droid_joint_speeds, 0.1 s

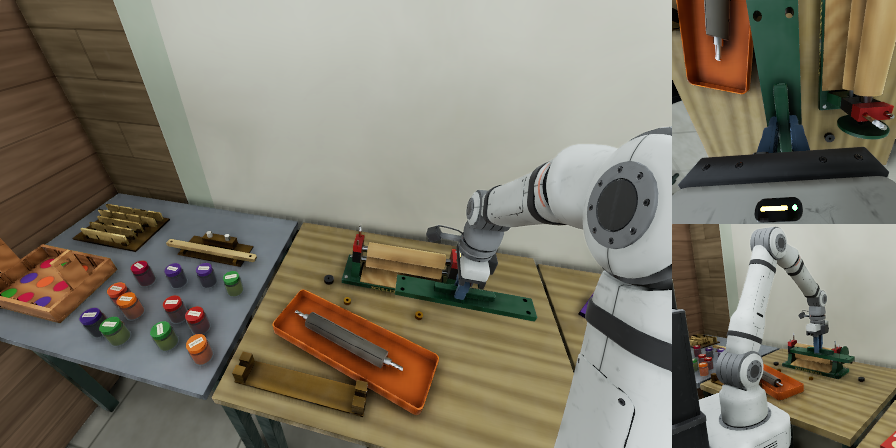R joints -16 22 110 0 49 94, 526 133 170, -1 0 -100, 98 21 -1, 16. Torso joints 481. Camera 0 188 728, 69 34 -63, 44 -90 0

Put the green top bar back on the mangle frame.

[-0.24, 0.25, -0.68, 0.00, 0.43, 0.24, 0.92, 0.000]
